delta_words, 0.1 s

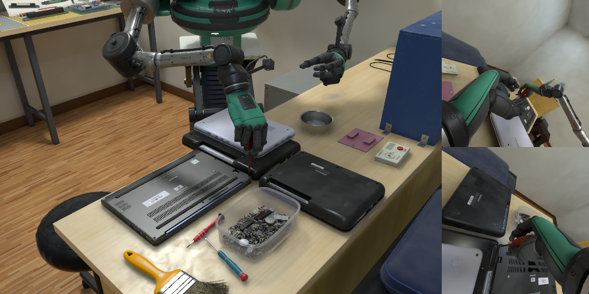R 58 487 804, -8 100 2, 47 5 -88, 9, tips 15 33 124, 24 57 125, 6 58 124, -10 43 56, -22 42 51. L 239 377 1042, -89 2 -46, -46 3 89, 42, tips 15 -18 124, 23 -75 126, 6 -75 125, -10 -40 66, -21 -39 60. Base. Camera 584, -1 51 86, 100 2 0

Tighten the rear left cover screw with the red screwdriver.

R down 2 tipaway 0 close 9t500514496i499495498m500492497r500500500l500500500 L right 0 open 1t500500500i500500500m500500500r500500500l500500500
